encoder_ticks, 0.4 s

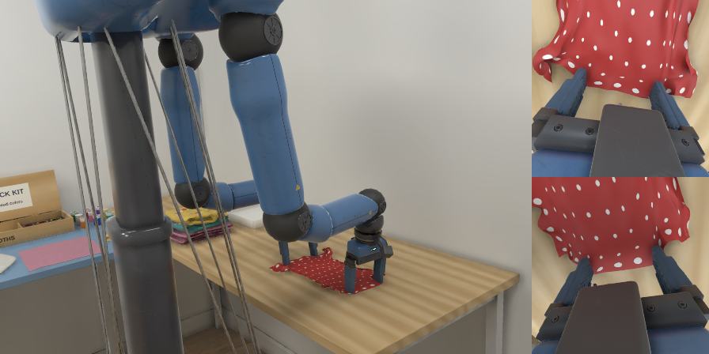R joints -21 4 84 8 -86 -73, 431 -46 815, -1 14 -99, 100 7 0, 88. L joints 6 -7 96 8 -89 -92, 389 218 815, 1 -14 -99, -100 -8 0, 93. Torso joints 777. Base. Camera -304 -1041 1368, 42 88 -20, 89 -44 -7
1807,2096,3004,2138,1070,1212,88,2118,1967,3145,2138,1030,1005,93,777,0,0,2048

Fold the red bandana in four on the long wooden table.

1810,2113,2980,2140,1071,1174,88,2116,1951,3155,2140,1044,1042,93,777,0,0,2048
